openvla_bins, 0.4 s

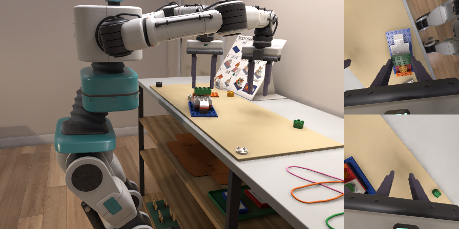R 318 -85 1163, -1 96 30, 85 17 -51, 45. L 116 -112 1185, -2 95 30, -100 -2 -1, 56. Base. Camera 1204, 1 -96 -29

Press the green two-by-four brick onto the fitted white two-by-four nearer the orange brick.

128 128 128 128 128 128 90 128 133 130 128 128 128 91 128 128 128
